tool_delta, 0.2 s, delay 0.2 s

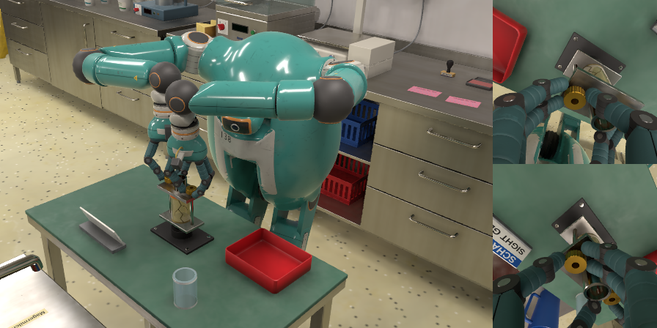R -168 607 1111, 2 99 -12, 98 0 18, 19, tips 0 -19 145, 12 15 146, -12 19 146. L -110 607 1044, 4 99 12, -97 1 26, 20, tips 0 20 145, 12 -15 146, -12 -19 147. Base. Camera 763, 1 46 89, 100 -3 0

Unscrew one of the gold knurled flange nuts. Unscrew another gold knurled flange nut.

R498496500489500417481t500512496i500493498m500491497 L498495500489500418480t500482492i500518493m500515494 B500500500
